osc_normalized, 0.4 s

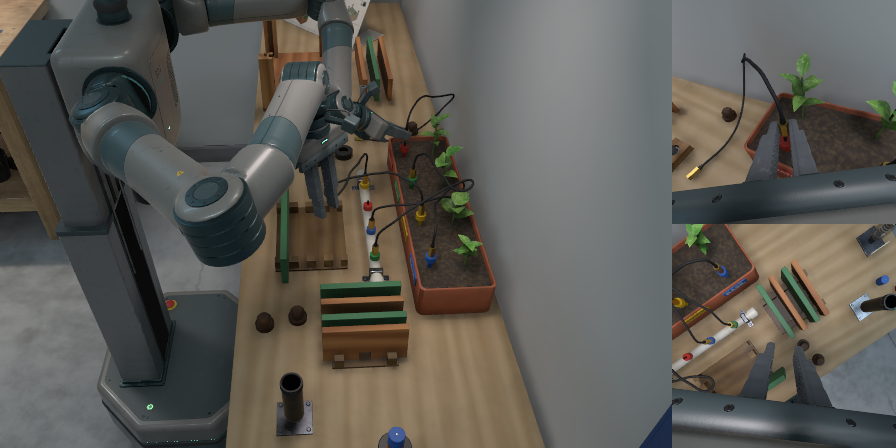R 467 -303 296, 13 -12 -98, -68 -73 0, 28. L 692 139 159, 72 40 -56, 50 -87 2, 15. Base. Camera 438 -1171 1055, 4 73 -68, 100 -6 0

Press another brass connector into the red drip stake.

[0.000, 0.000, 0.000, 0.000, 0.000, 0.000, 0.56, 0.002, 0.007, -0.021, 0.000, -0.011, 0.000, 1.00, 0.000, 0.000, 0.000]
